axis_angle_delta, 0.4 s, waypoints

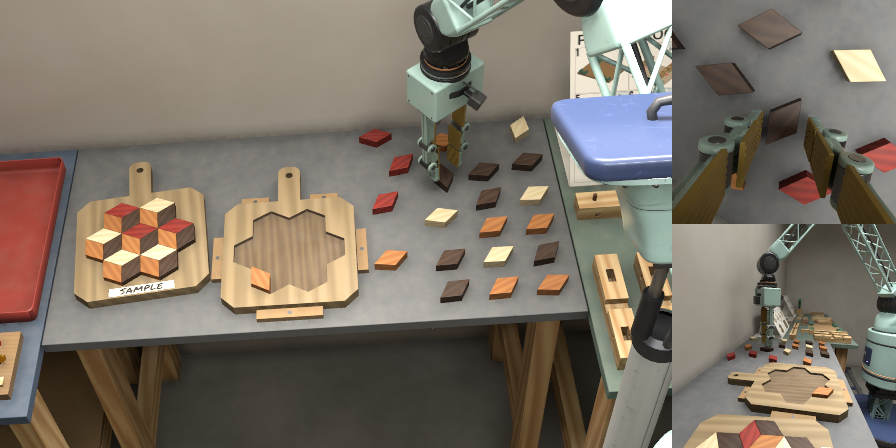R 737 361 859, 0 0 -100, -59 81 0, 46. Base. Camera -634 521 2285, 65 3 -76, -3 -100 -6

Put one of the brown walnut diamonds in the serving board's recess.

position: 0.0 0.0 -2.3; rotation: 0.00 0.00 1.00 0.5
base: 0.0 0.0 0.0
